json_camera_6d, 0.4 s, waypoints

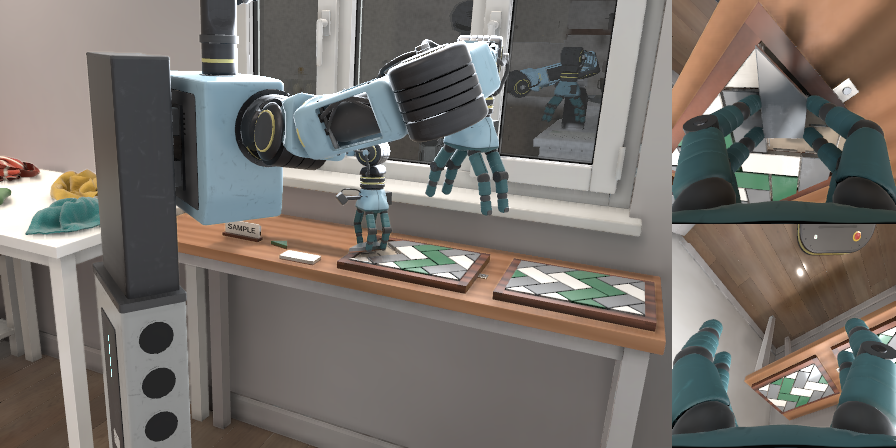R 213 -45 996, -3 96 28, -53 -26 81, 112, tips 19 -66 131, 19 66 131, -19 66 131, -19 -66 131. L 87 45 1474, 0 98 20, -33 -19 93, 39, tips 19 28 130, 19 -28 131, -19 -28 131, -19 28 131. Base. Camera 506, 3 -96 -28
{"right": {"position": [0.213, -0.045, 0.996], "rotation": [-0.848, 0.124, -0.515, -0.528, -0.256, 0.810], "gripper": 0.112, "thumb": [0.019, -0.066, 0.131], "index": [0.019, 0.066, 0.131], "middle": [-0.019, 0.066, 0.131], "ring": [-0.019, -0.066, 0.131]}, "left": {"position": [0.087, 0.045, 1.474], "rotation": [-0.945, 0.062, -0.321, -0.327, -0.186, 0.926], "gripper": 0.039, "thumb": [0.019, 0.028, 0.130], "index": [0.019, -0.028, 0.131], "middle": [-0.019, -0.028, 0.131], "ring": [-0.019, 0.028, 0.131]}, "base": [0.000, 0.000, 0.000]}

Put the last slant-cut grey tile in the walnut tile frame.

{"right": {"position": [0.214, -0.045, 0.996], "rotation": [-0.849, 0.124, -0.514, -0.528, -0.256, 0.810], "gripper": 0.112, "thumb": [0.019, -0.066, 0.131], "index": [0.019, 0.066, 0.131], "middle": [-0.019, 0.066, 0.131], "ring": [-0.019, -0.066, 0.131]}, "left": {"position": [0.086, 0.056, 1.478], "rotation": [-0.945, 0.063, -0.322, -0.328, -0.186, 0.926], "gripper": 0.025, "thumb": [0.019, 0.021, 0.129], "index": [0.019, -0.015, 0.128], "middle": [-0.019, -0.015, 0.128], "ring": [-0.019, 0.014, 0.128]}, "base": [0.000, 0.000, 0.000]}
